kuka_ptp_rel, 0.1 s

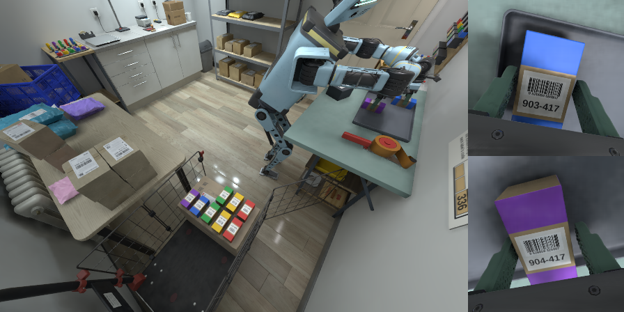R joints 120 9 -101 80 98 -80 92, 519 3 878, -5 2 -100, -39 -92 0, 63. L joints 113 6 -88 38 -97 75 -168, 717 104 881, 21 -8 -98, -35 -94 0, 63. Torso joints 398. Base. Camera -30 -1142 1490, -21 60 -77, 95 31 -2

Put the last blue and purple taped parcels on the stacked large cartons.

R: GRIP(47.9)
L: GRIP(48.0)
